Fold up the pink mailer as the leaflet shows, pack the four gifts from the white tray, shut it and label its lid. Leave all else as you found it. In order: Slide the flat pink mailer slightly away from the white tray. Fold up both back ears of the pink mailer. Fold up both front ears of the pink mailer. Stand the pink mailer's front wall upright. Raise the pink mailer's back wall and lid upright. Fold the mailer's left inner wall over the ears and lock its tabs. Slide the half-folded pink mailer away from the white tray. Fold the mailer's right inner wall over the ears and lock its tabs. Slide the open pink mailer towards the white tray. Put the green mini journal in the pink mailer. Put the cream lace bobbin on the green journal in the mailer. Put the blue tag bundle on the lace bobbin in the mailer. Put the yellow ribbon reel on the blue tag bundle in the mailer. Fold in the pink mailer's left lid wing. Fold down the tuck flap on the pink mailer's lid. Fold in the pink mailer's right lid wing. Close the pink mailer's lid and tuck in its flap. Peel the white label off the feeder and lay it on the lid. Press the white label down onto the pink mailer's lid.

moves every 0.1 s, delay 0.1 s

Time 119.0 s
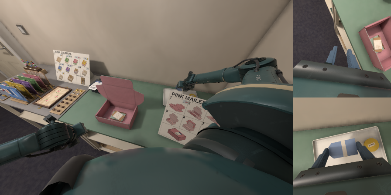C546 R574633412507583555599500487083e595543328 L415615306470587539579500562030e376548237 E467546

R460453487
R459455485
R459459482499500500500
R458463478498501500500
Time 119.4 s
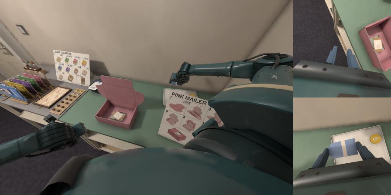C546 R556613406507583555599500486083e599539325 L415615306470587539579500562030e376548237 E467546

R457467474497502500500
R456472471497502500500e488492511 Le500500500
R456476467497502501500e485491513
R456479463496502501500
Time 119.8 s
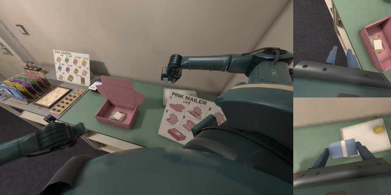C546 R537599394508585552599500484083e596536328 L415615306470587539579500562030e376549237 E467546

R456483459495503501500
R455486457495503501500
R455488459495503501500e467492520
R455491461495503501500e460492521
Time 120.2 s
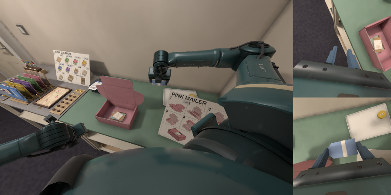C546 R517591376509588546598501479083e586534335 L415615306470587539579500562030e376548237 E467546

R456496464496503500500e457494520
R456502468496503500500e455496518
R457508473497502501500
R457513478497501501500
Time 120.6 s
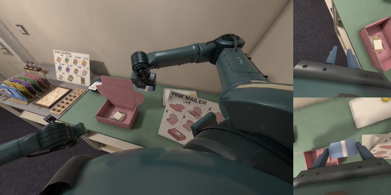C546 R495591360511591540597500475083e563531345 L415615306470587539579500562030e377548237 E467546

R457520483498501501500
R458526488498501501500
R459532493
R458537497
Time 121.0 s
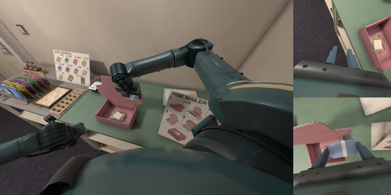C546 R478600355511592537596500473083e547535348 L415615306470587539579500562030e377548237 E467546

R458540499e455521494
R459542500e457520491
R460543500
R460543501
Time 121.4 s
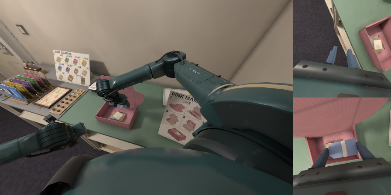C546 R457620354511592537596499473083e522547344 L415615306470587539579500562030e377548237 E467546

R468543504500500501500
R478542507
R490539510
R499534511
